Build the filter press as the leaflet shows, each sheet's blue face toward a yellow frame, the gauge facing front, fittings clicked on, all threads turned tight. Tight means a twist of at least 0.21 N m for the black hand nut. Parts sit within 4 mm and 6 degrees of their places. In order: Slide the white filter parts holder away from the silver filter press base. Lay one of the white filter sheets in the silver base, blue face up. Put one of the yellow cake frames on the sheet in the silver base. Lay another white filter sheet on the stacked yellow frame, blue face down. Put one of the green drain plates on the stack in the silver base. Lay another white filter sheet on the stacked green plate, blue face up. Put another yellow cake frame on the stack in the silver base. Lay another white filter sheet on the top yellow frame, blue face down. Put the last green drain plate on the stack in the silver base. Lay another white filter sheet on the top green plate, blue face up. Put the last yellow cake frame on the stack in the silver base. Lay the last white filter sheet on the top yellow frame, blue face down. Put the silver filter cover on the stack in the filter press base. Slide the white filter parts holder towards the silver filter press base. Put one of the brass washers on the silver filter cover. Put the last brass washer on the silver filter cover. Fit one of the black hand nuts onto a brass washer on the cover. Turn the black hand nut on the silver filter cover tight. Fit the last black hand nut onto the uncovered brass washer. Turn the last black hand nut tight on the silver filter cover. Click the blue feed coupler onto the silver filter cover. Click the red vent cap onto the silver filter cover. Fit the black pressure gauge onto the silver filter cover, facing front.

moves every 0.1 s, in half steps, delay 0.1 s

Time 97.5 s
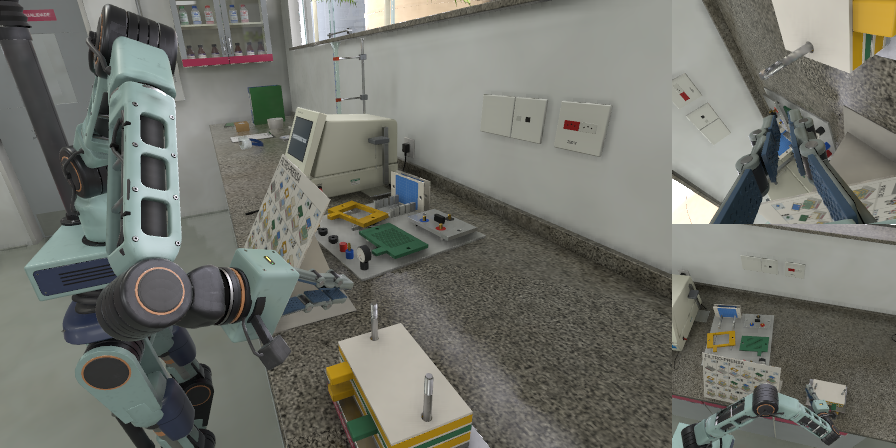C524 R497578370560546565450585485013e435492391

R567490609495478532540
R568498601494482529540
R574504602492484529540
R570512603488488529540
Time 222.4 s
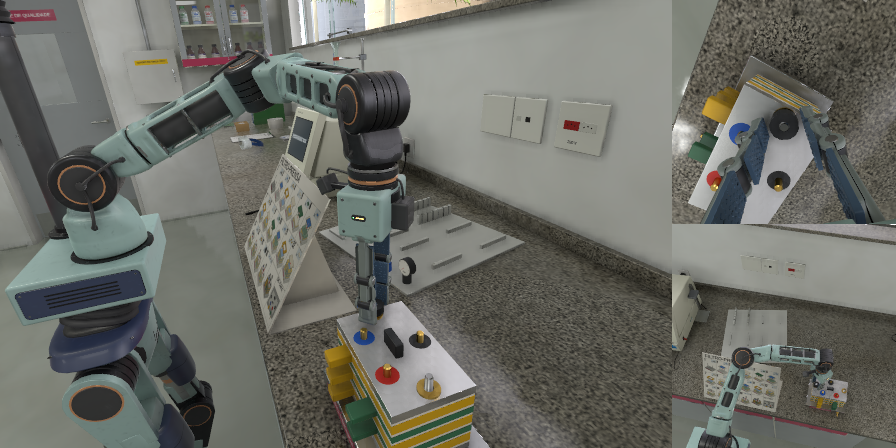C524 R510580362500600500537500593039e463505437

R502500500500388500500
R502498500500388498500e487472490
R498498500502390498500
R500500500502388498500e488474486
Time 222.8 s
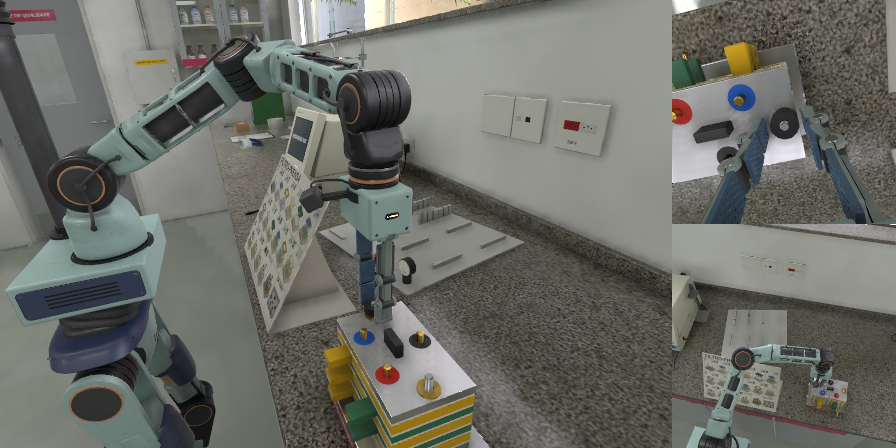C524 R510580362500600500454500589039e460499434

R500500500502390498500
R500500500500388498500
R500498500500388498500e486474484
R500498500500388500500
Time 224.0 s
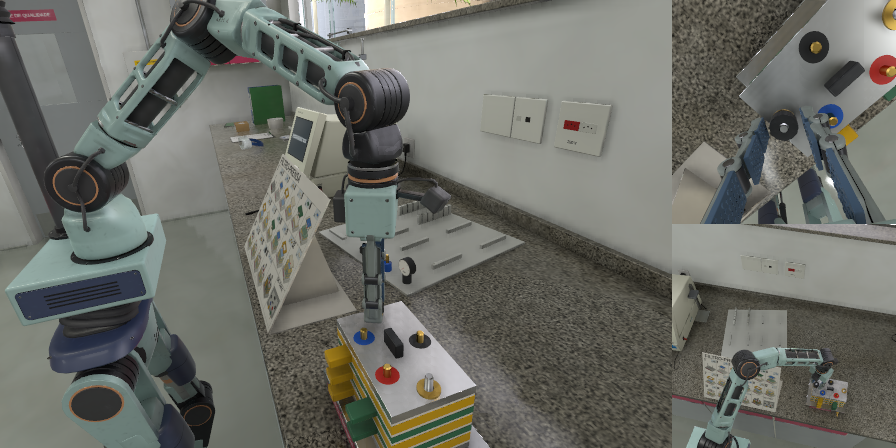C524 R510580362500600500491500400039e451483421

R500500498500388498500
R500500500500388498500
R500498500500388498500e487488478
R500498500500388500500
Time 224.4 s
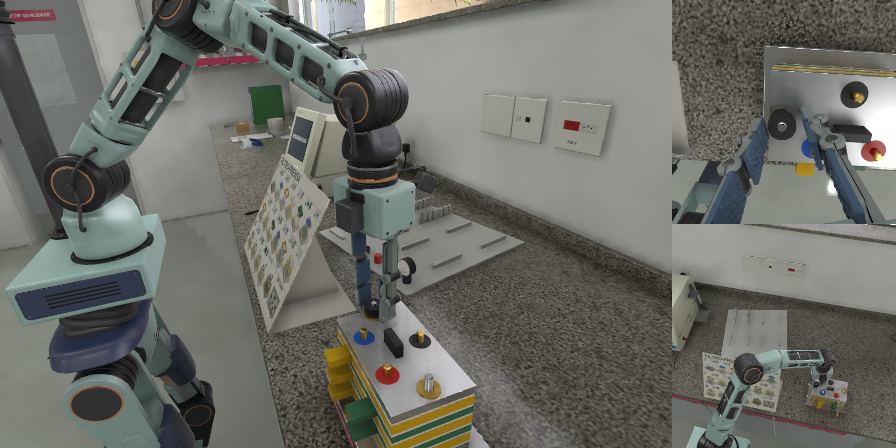C524 R510580362500600500569500427039e447479414

R500500500500388500500
R500500500502416500481
R500498500502460500500
R500500500500490500500
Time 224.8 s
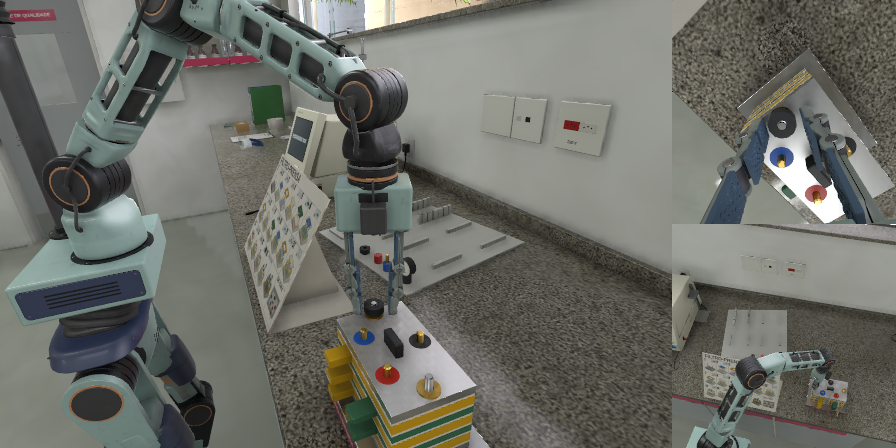C524 R510580362500600500600500496039e444477409

hold
hold
hold
hold
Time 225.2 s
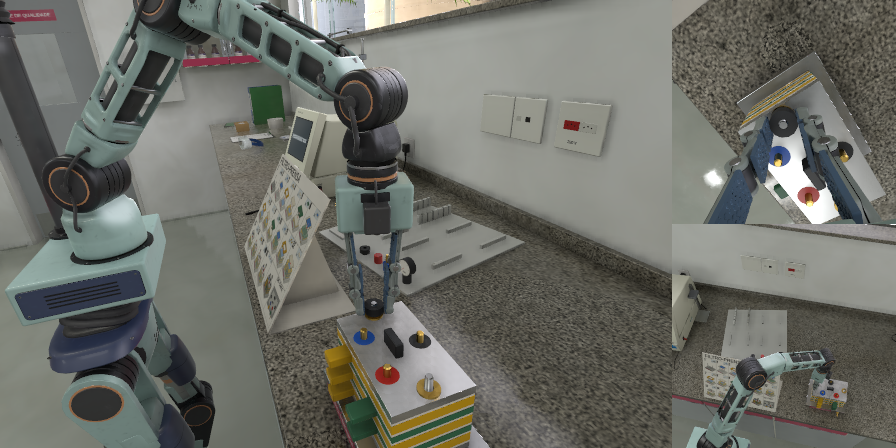C524 R509580362499600500600501501029e444477409

hold
R502500500500526498500
R502502500500572500500
R504502501498602500500e516512529
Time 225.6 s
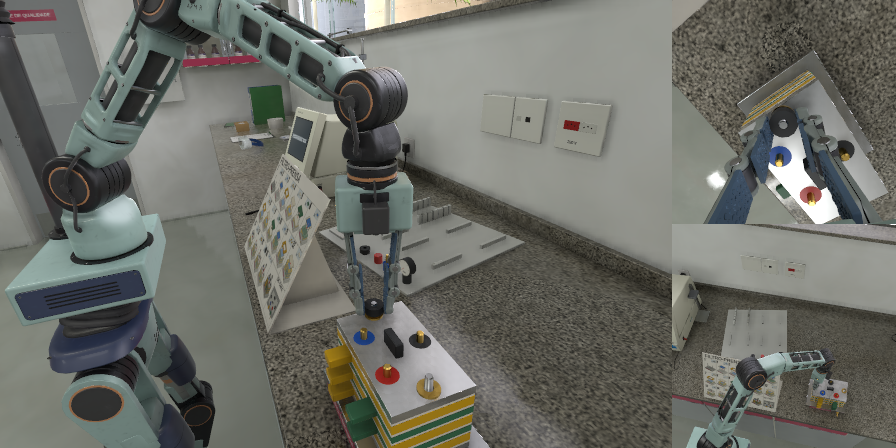C524 R509580362500600500599501486029e445477410

R504502501498612500500
R504502501498612500500
R504502501498614500500e518516529
R506502501498612502500
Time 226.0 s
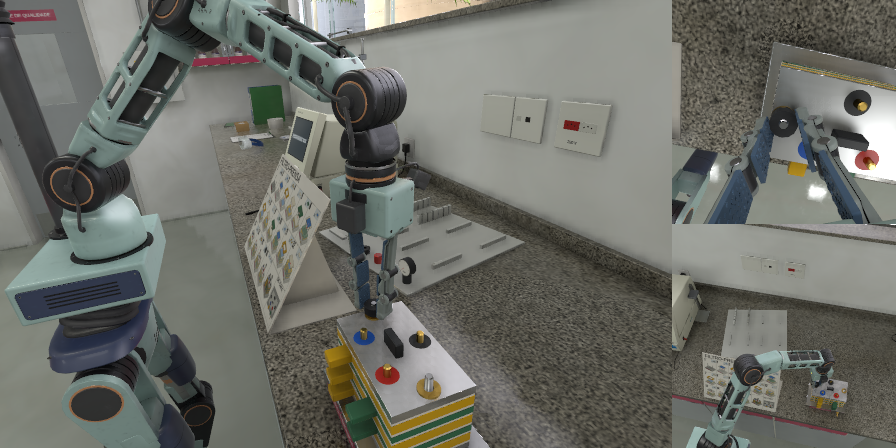C524 R509580362500600500556500417029e448480417

R506502499498614502500
R506502499498614500500e518522529
R506502499498612500500
R506504499498614500500
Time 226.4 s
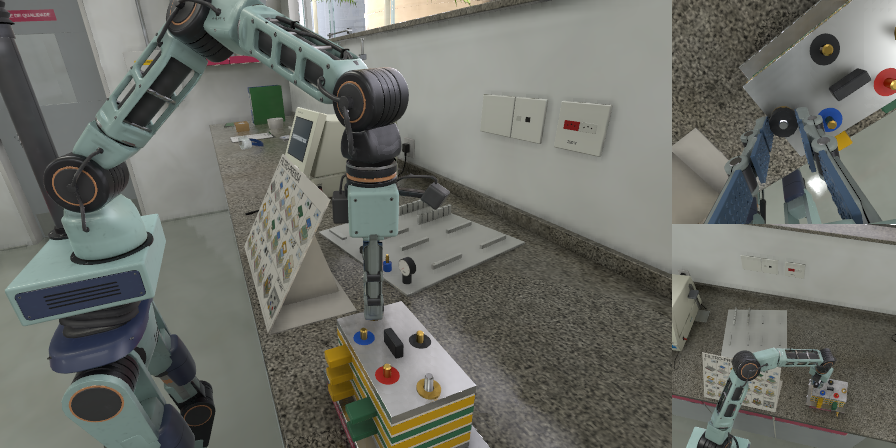C524 R509580362499600501485501401029e451483421

R505504497496612499500e518524529
R505504497496614501500
R505504497498614502500
R505504497498616502500e521530525
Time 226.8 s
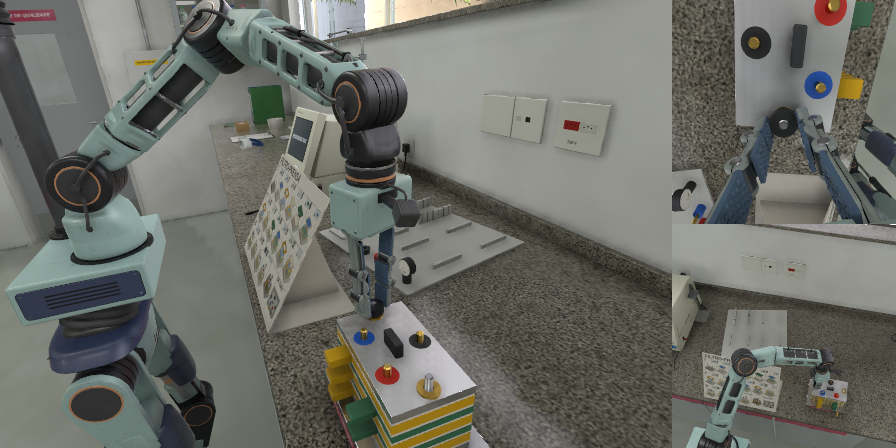C524 R509580362500600501416501446029e454488426

R503504496498614502500
R503504496497614504500
R503504496497614504500e519536521
R501504496497616504500
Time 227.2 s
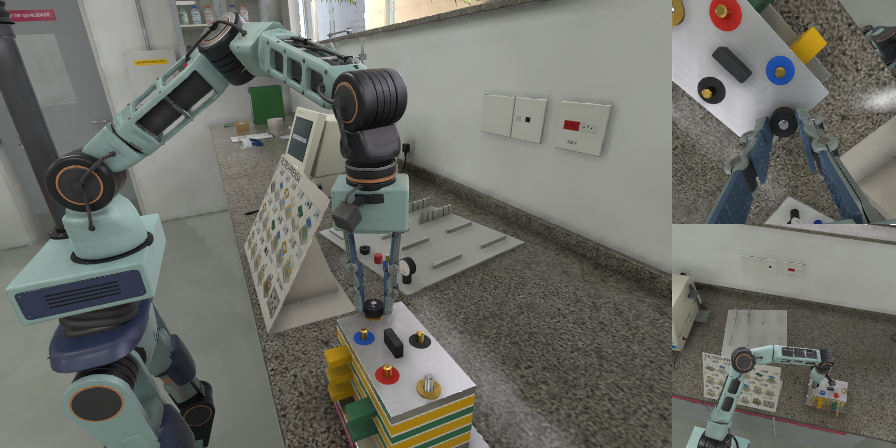C524 R510579362501600501404500528029e457493431

R501504496497618504500
R499506496497616504500e516534514
R498506498500616502500
R498506498500616502500e514534512
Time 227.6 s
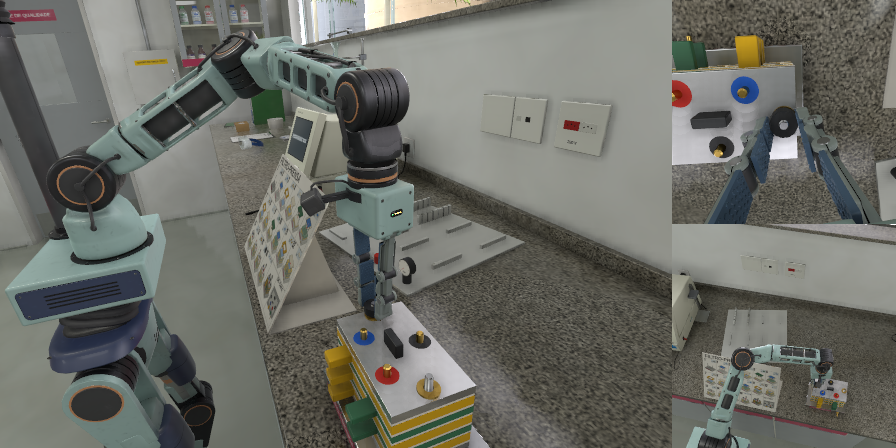C524 R510579362500600500468500595029e461501435

R498506498500618502500
R500504498498616502500
R498504498498618502500e513532508
R498504500500592502500
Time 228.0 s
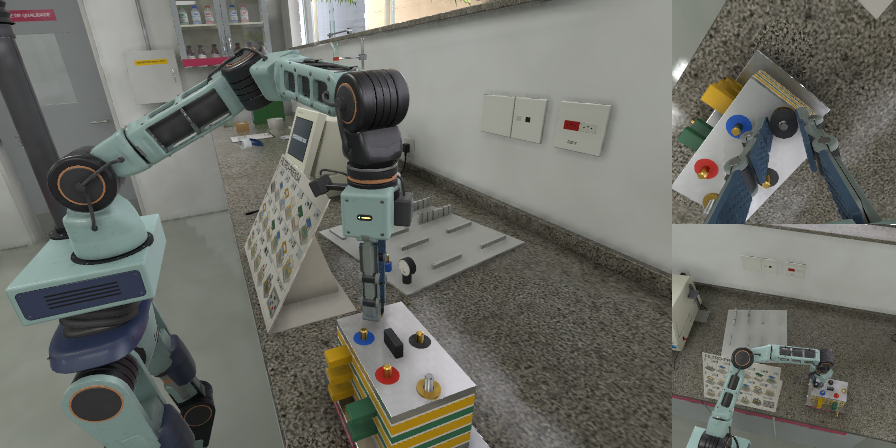C524 R510580362500600500540500591030e463505437

R498504500500546502500
hold
hold
R500504500500506500513
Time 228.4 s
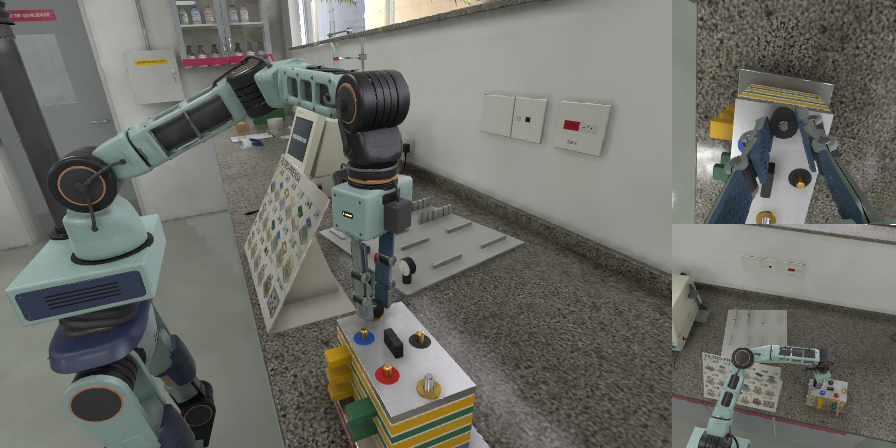C524 R510580362500600500573500569029e464508437

hold
hold
hold
R498494500
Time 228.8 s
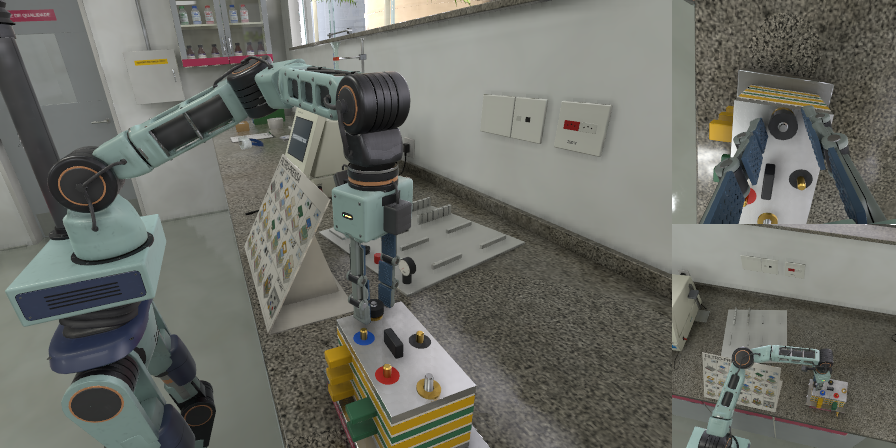C524 R510580362500600500574500567042e464509437

R498472500500496500500
R499452504500488500500
R500452514498468502500
R502466529497444504500e487482522
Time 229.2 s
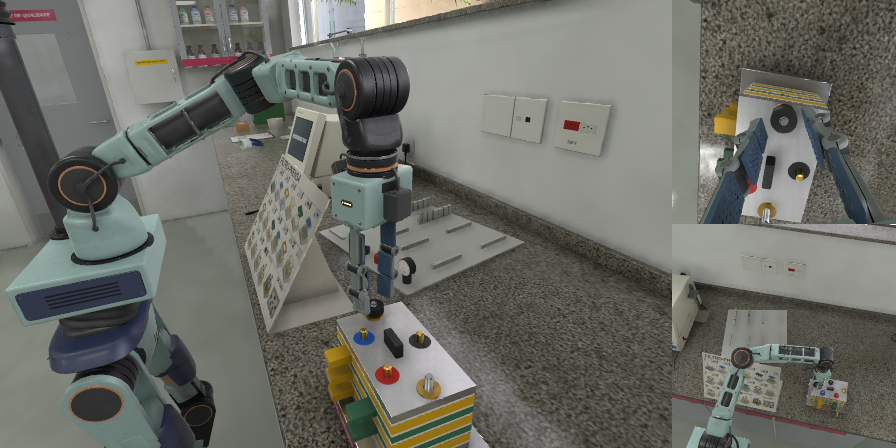C524 R510573363500600500569500572042e462504438

R507478551497420506500
R507486574497406508500
R510498598499402508500e464476564
R510510615503404508503e464484567
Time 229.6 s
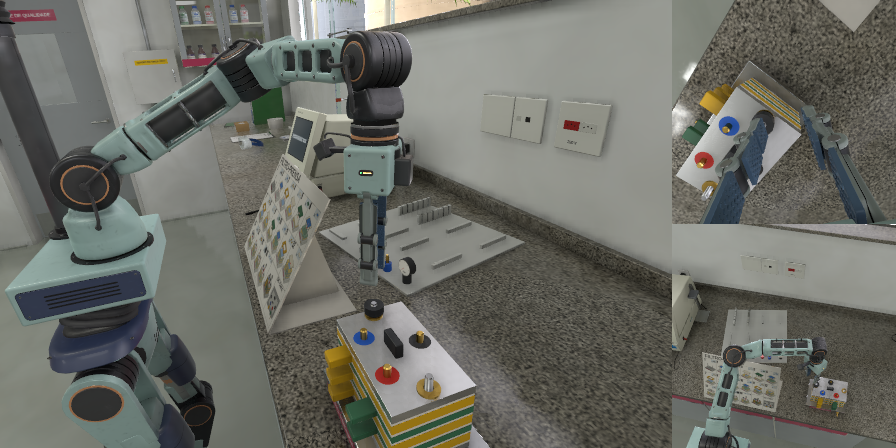C524 R511569373497600496523505597042e458500445

R510518623505406509500e460486565
R509520621505408509500e461486557
R506520622507404509500e460486551
R502522622509402509500e461486543
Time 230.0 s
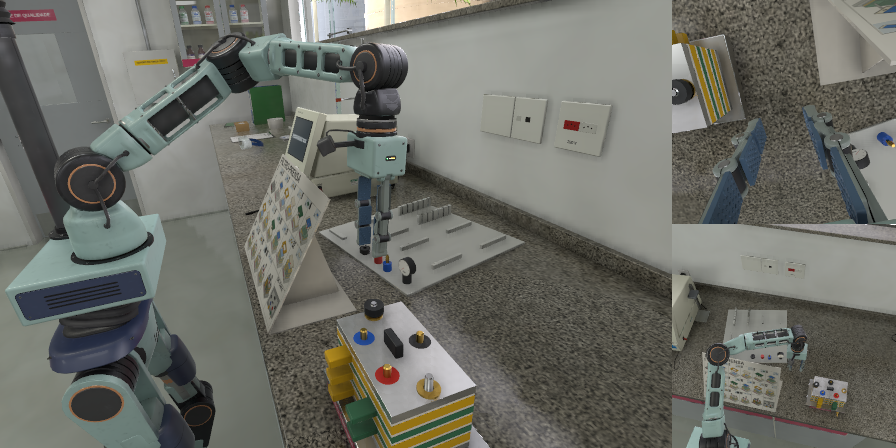C524 R513572399494600494452502588045e449497459

R498530621509400509500e462486539
R497534619511402508500e465488533
R499540615512406504500e469492530
R502546611512412502500
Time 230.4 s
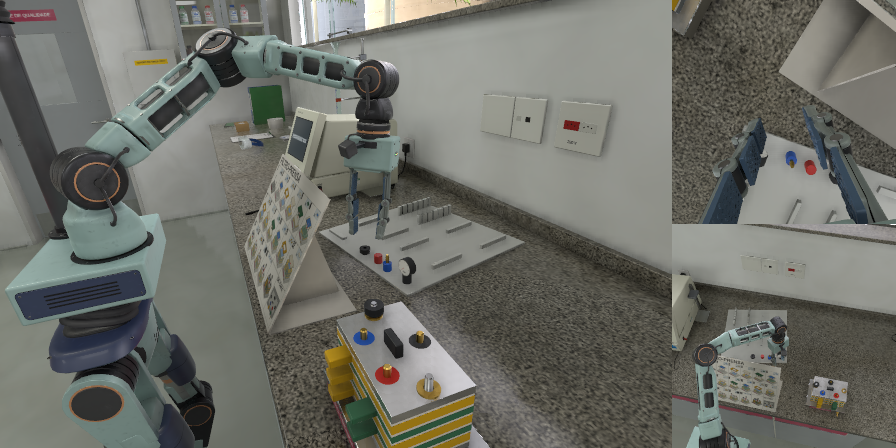C524 R513579426491599494405494531045e441494468

R504552614510416501500
R506554610510416499500
R506560610510410497500e489512521
R508564600511408496500e493516519
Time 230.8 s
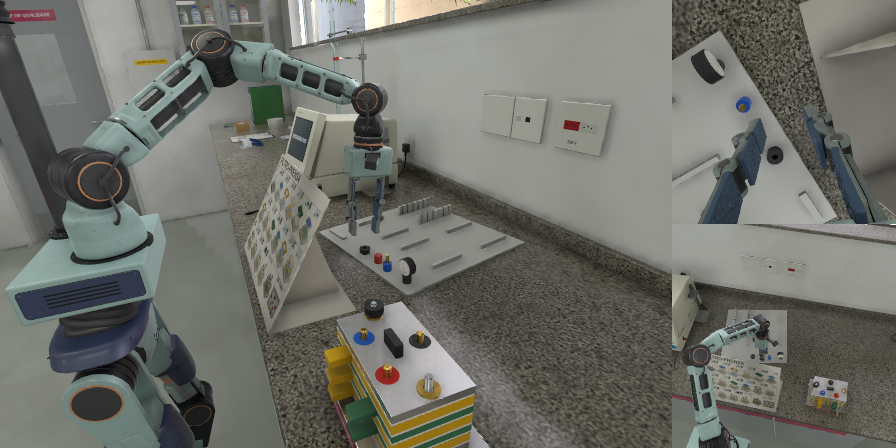C524 R513590451493600495407492465045e436495474

R507564578509414495500e501512510
R506558557509420495500e506510503
R503544533507438495500
R503532519505458497500
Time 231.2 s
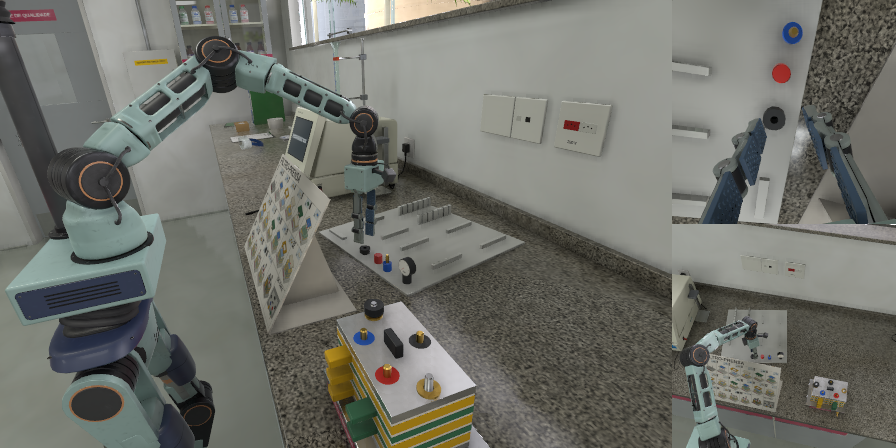C524 R515604469498600498448497415045e436498476

R501516508502478498500
hold
R500500500
hold
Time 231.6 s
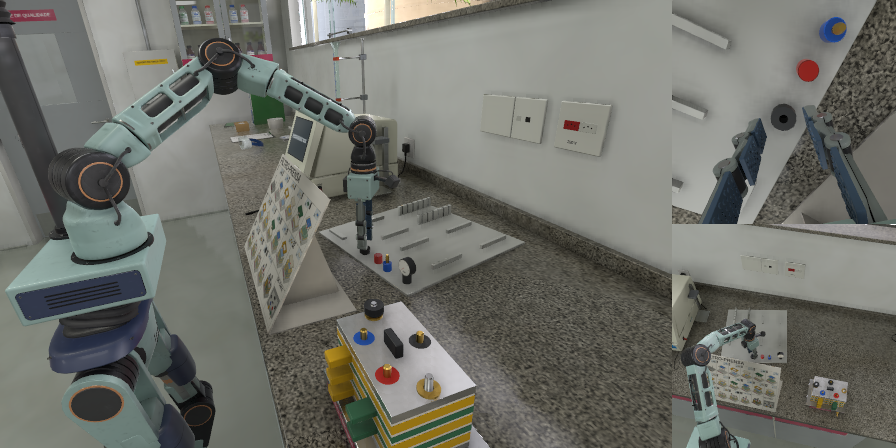C524 R515608471500600499466499406045e437499476

hold
hold
R500512500
R500526500
R500532500
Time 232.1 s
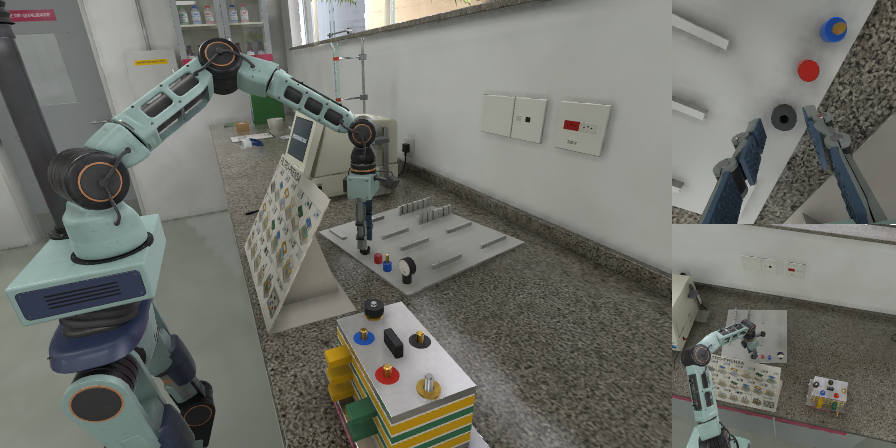C524 R515609471500600500466500406045e437499476

R500526500
R500516500
hold
hold
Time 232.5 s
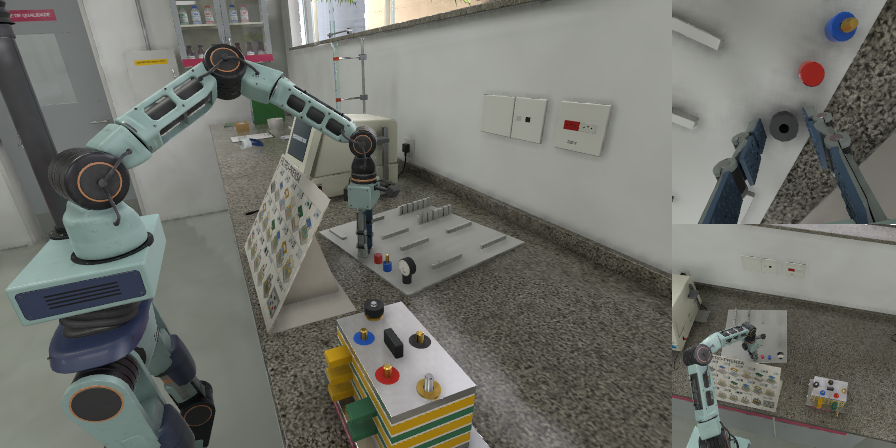C524 R515615471500600499466499406045e439502477

R500500500502500500473
hold
hold
hold
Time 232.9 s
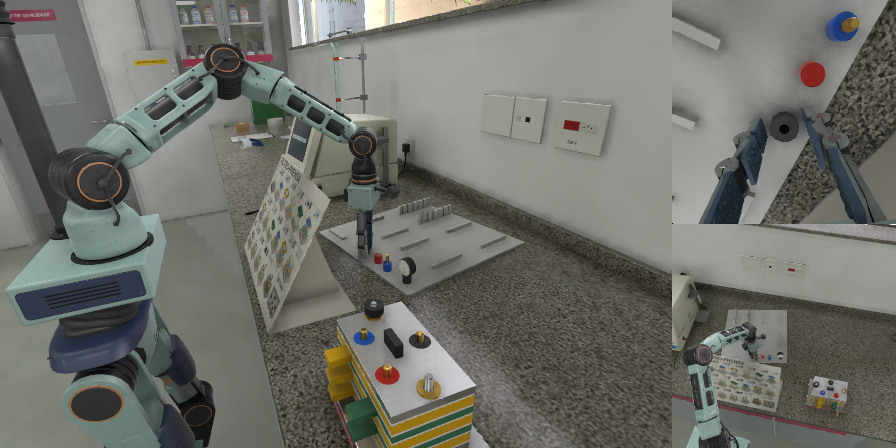C524 R515615471500600500466500406033e439502476

hold
hold
hold
hold
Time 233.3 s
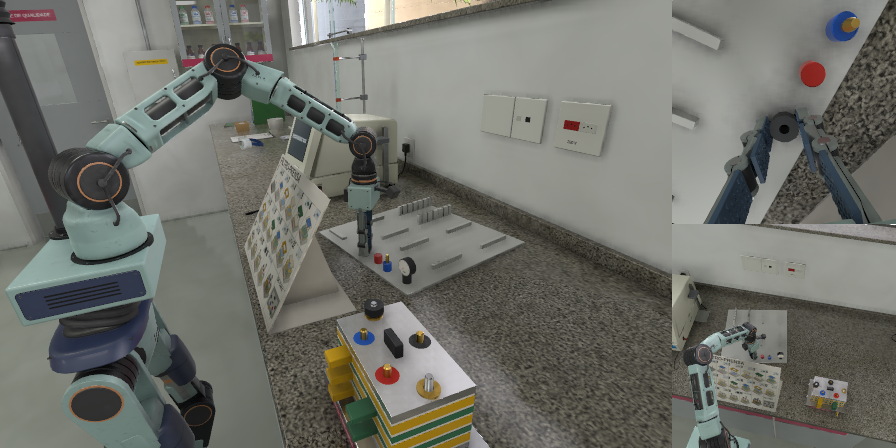C524 R515615471500600500466500406029e439502476

hold
hold
R500470500
R500442498500496500500
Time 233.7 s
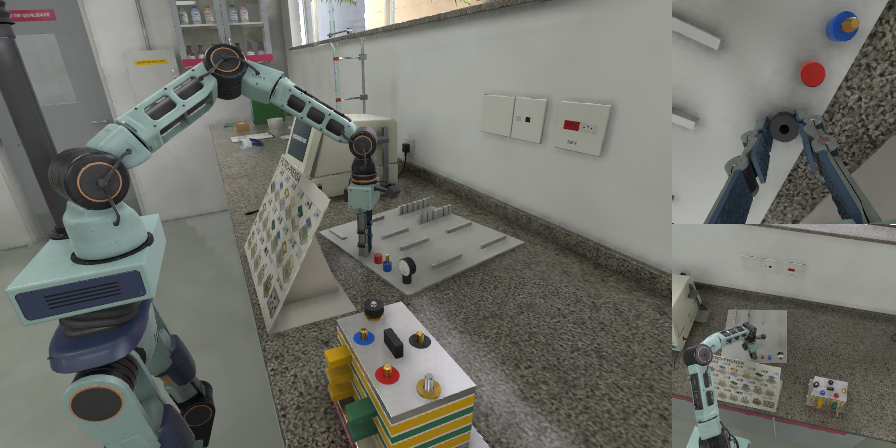C524 R515614471500600500466500406028e439502476

R500436484501478504500e494470483
R503444464503458508500
R510448435506442511500
R509448408510434514500
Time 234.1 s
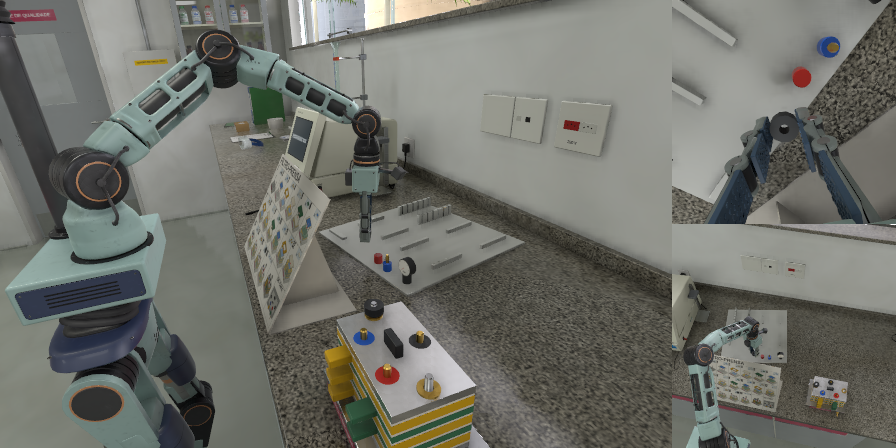C524 R516600464495600501494501400028e440493469

R512452391510436512500
R513458383509442509500e535486428
R513462383509448505500e530492432
R511464386508452503500
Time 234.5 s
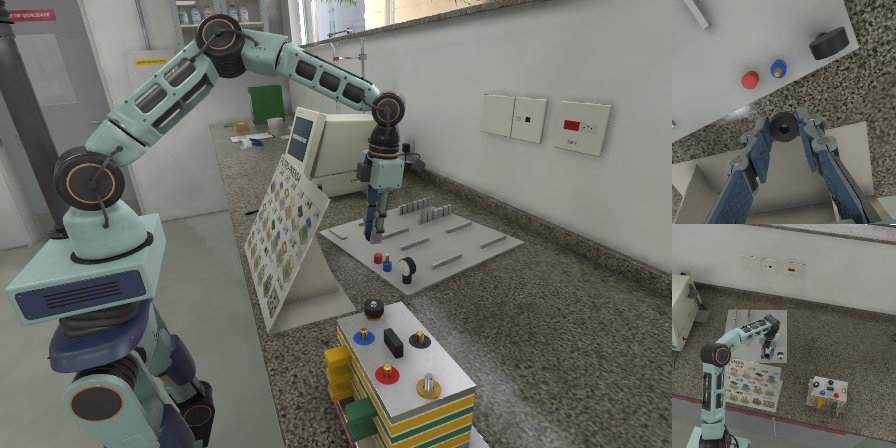C524 R519590439486599505537509408028e448489452

R511462384508452503500
R511462382508450501500
R509464384508452499500
R507466384508452499500
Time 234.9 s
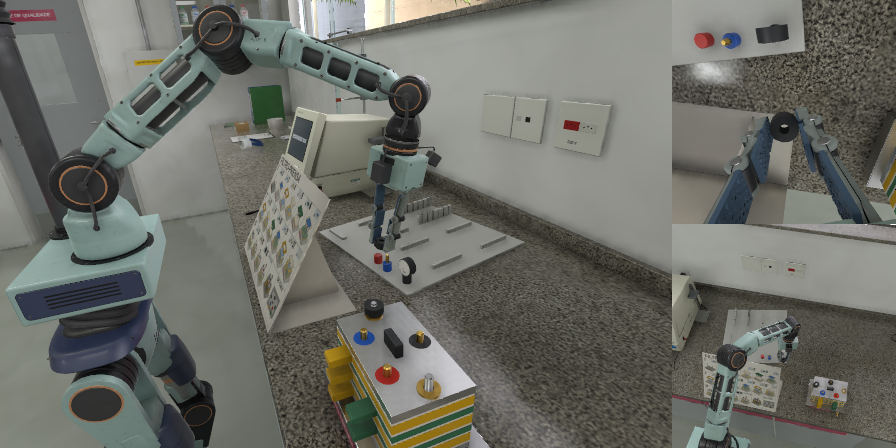C524 R521582413483598505568515428028e452488436

R507466382508452497500e514502435
R507470382507452495500e509502437
R505470383505454493500e504500434
R503468383505454491500e502502434
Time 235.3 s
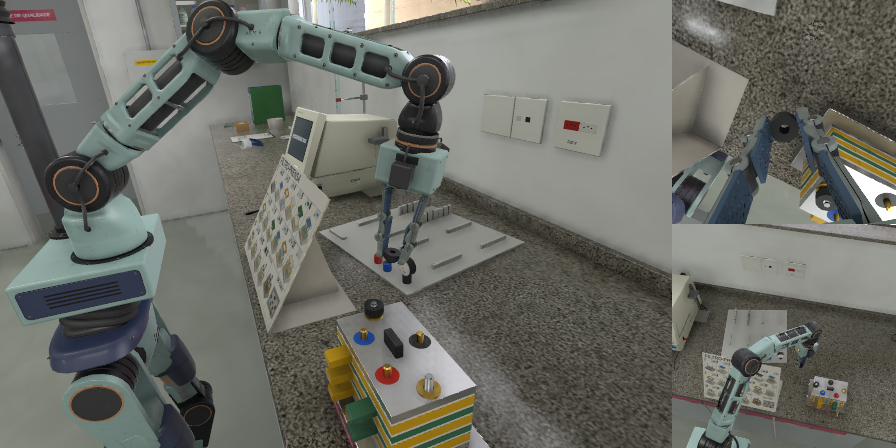C524 R522576390484599504587516454028e455488424

R502466379505452491500
R501468381503452490500
R499476385502452488500
R495484382502448486500
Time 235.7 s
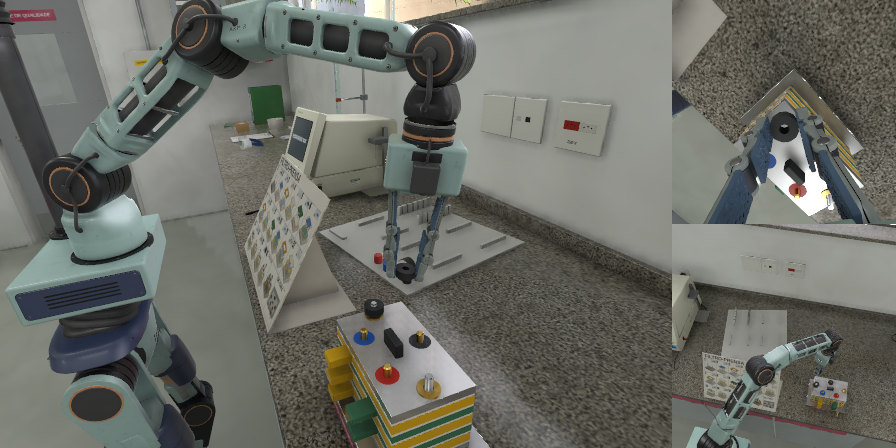C524 R522568364489599503599511489028e455489409

R491504383500446486500
R486522387500448488500
R487530407499456490500
R489528434497468492500
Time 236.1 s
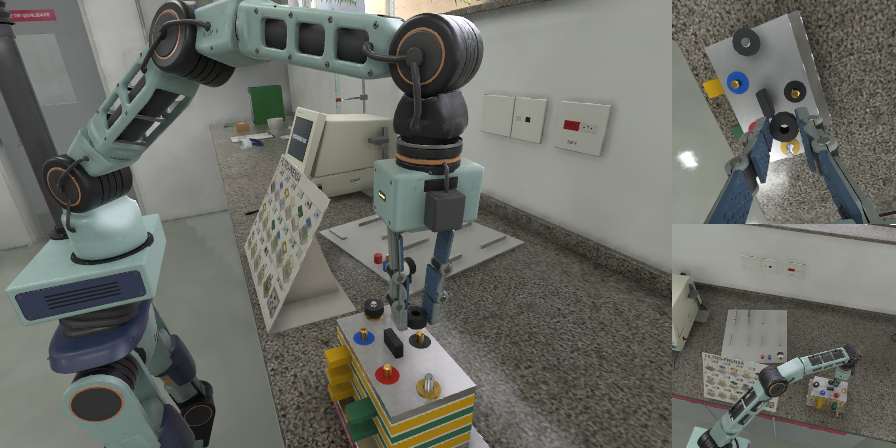C524 R520570339497600502596502528028e453492393

R493516467497482495500
R497504490
hold
hold
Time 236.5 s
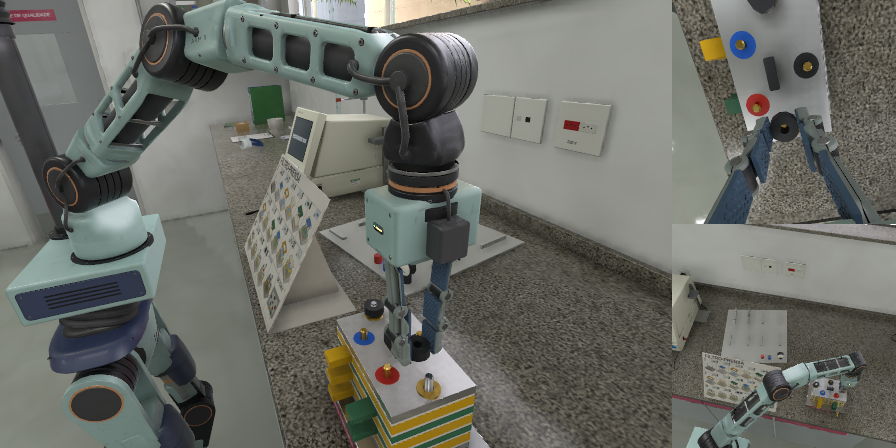C524 R519573332500600500592500539028e452493388

hold
R506502485
R512506471
R512512473
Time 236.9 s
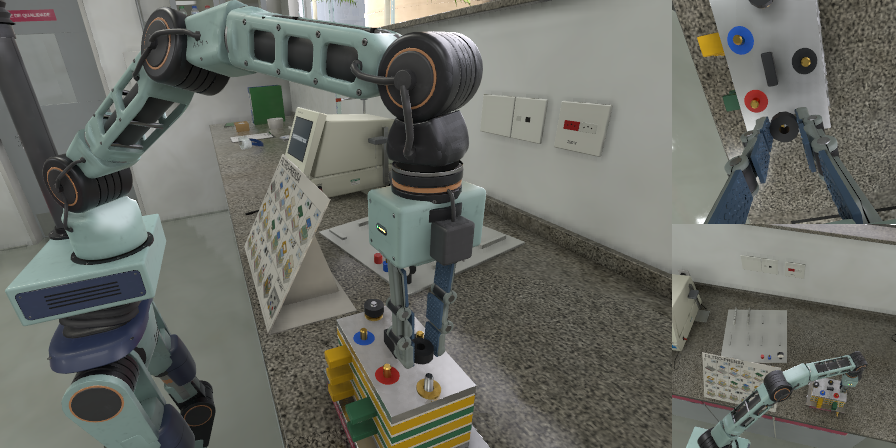C524 R520573330500600500592500539028e452494387

R508512485
R503512494
R500516498
R500520500e507506507
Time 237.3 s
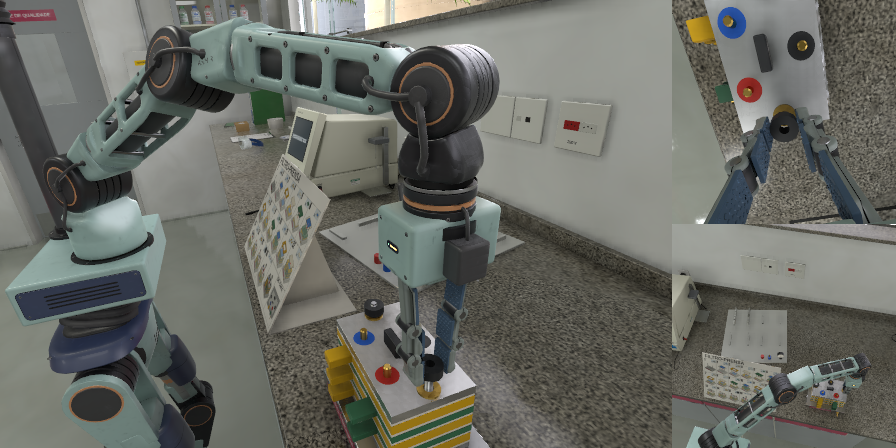C524 R521576327500600500592500539028e454500383

R500520500
hold
R500502500
R500500500
